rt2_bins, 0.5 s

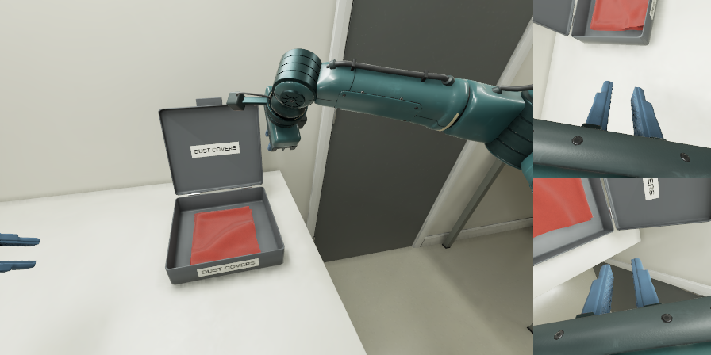R 591 -126 1158, 66 2 -75, 75 0 67, 24. L 425 307 1081, 50 -42 -76, -83 0 -55, 24. Base. Head -11 34. Camera 116 -18 1389, 81 -16 -57, -20 -98 0

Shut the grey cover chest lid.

0 130 128 134 125 127 126 200 124 134 130 128 126 128 200 128 128 128 128 128
